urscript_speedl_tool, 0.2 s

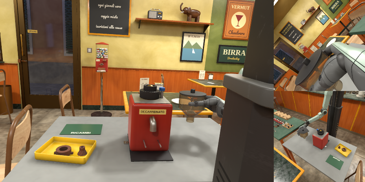R 307 230 909, -88 9 47, 47 0 88, 115, tips 18 -20 145, 27 132 146, 5 127 149, -16 126 145. Camera 418, 1 21 98, 100 -5 0

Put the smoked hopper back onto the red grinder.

speedl(in_tool([0.193, 0.002, -0.014, 0.33, -0.04, -0.02]), a=5)
rq_move(0)
set_thumb([0.000, 0.000, 0.000])
set_index([0.000, 0.000, 0.000])
set_middle([0.000, 0.000, 0.000])
set_ring([0.000, 0.000, 0.000])
